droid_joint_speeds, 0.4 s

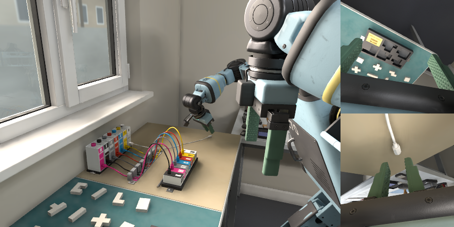R joints 119 70 -116 110 -97 103 3, 339 -467 48, -46 -37 -81, 63 -78 0, 26. L joints 154 76 -89 126 -60 113 -123, 331 350 340, 1 0 -100, 0 100 0, 110. Torso joints 398. Base. Camera 453 741 526, 7 -95 -31, -100 -8 1

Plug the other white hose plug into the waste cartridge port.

[-0.05, -0.02, -0.01, -0.04, -0.02, -0.05, -0.01, 0.81, 0.00, 0.00, 0.00, 0.00, 0.00, 0.00, 0.00, 0.00, 0.000, 0.000, 0.000, 0.000]
